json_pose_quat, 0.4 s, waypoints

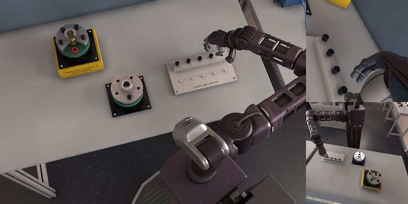R 380 -405 942, 0 0 -100, 98 22 0, 25, tips 13 20 104, 20 58 105, 5 58 105, -8 33 56, -18 33 50. Base. Camera -19 200 2195, 28 -23 -93, -62 -78 0
{"arm": {"position": [0.380, -0.405, 0.942], "rotation": [0.002, -0.626, -0.780, -0.001], "gripper": 0.025, "thumb": [0.013, 0.020, 0.104], "index": [0.020, 0.058, 0.105], "middle": [0.005, 0.058, 0.105], "ring": [-0.008, 0.033, 0.056], "little": [-0.018, 0.033, 0.050]}, "base": [0.000, 0.000, 0.000]}

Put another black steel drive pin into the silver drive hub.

{"arm": {"position": [0.382, -0.406, 0.926], "rotation": [0.001, -0.632, -0.775, -0.002], "little": [-0.018, 0.033, 0.049]}}
